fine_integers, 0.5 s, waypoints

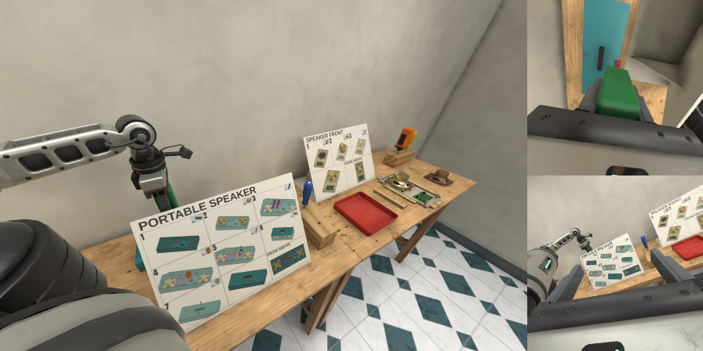R 264 -243 404, 42 91 -7, 87 -42 -25, 110. L 257 470 220, 1 0 -100, -49 -87 0, 42. Base. Head 34 34. Camera 113 50 560, 68 47 -56, 57 -83 0
26433,-24256,40392,-16451,-7750,-13004,11000,25652,46961,22015,-30351,8030,-117,4185,0,0,0,6006,5999

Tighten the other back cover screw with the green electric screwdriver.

26420,-24275,40354,-16450,-7748,-13005,11000,25759,46930,21569,-30366,8033,-109,3174,2,-2,-4,6035,6015
